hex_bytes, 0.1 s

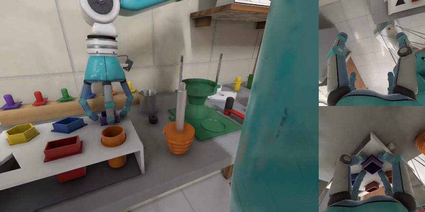R -115 159 297, -1 99 -14, 38 -13 -92, 45, tips 0 -27 123, 29 0 124, 0 31 124, -29 0 123. L -342 -88 -31, 0 100 0, 56 0 83, 126, tips 0 73 123, 73 0 123, 0 -73 123, -73 0 123. Base. Head -56 25. Camera 241, 0 43 90, 100 0 0

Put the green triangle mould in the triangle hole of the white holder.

8008008008008008008E08007EE8047FD8007F3800800800800800800800800800800800800000800800800800800800800800800800800800800800800800800
